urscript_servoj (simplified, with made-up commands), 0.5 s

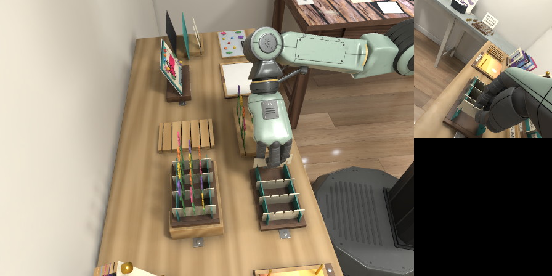R joints -16 16 87 41 -100 -80, 493 256 88, -3 4 -100, -26 97 5, 0, tips 19 48 148, 31 63 150, 8 64 149, -13 52 68. Torso joints 740. Base. Camera 532 702 658, 18 -63 -75, -98 -21 -6
servoj([-0.2746, 0.2787, 1.5105, 0.7096, -1.7452, -1.4040])
rq_move(255)
set_thumb([0.019, 0.048, 0.148])
set_index([0.031, 0.063, 0.150])
set_middle([0.008, 0.064, 0.149])
set_ring([-0.013, 0.052, 0.068])
set_torso([0.740])
set_base([0.000, 0.000, 0.0000])

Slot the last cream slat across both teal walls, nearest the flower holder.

servoj([-0.2759, 0.2756, 1.4615, 0.7020, -1.7047, -1.4341])
set_thumb([0.021, 0.067, 0.140])
set_index([0.028, 0.053, 0.146])
set_middle([0.007, 0.055, 0.145])
